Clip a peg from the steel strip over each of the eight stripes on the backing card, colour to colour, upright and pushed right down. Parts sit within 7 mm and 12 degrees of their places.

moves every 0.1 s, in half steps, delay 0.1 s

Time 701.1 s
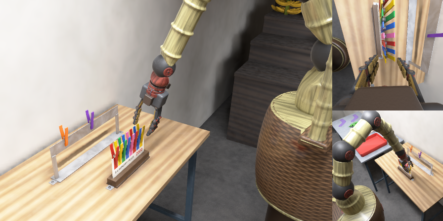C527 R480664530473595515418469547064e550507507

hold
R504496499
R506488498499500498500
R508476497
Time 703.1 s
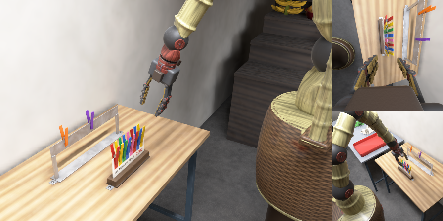C527 R488637520472595516418468547063e567485498

hold
hold
hold
hold
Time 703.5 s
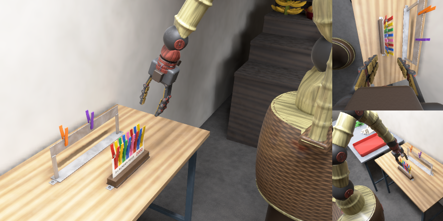C527 R488637520472595516418468547063e567485498

hold
hold
hold
hold
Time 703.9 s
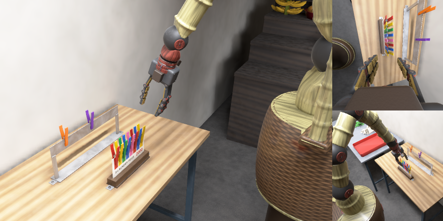C527 R488637520472595516418468547063e567485498

done
